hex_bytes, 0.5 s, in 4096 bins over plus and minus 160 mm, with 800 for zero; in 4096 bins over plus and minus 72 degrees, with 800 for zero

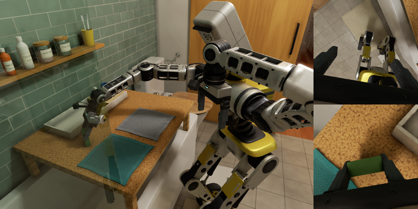R -391 627 846, -44 87 -23, -47 0 88, 58. L 161 374 581, 0 100 0, -35 0 94, 110. Base. Camera 689, -2 49 87, 100 4 0

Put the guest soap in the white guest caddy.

85094B5E07D17FF8508CA800800800800800800000800800800
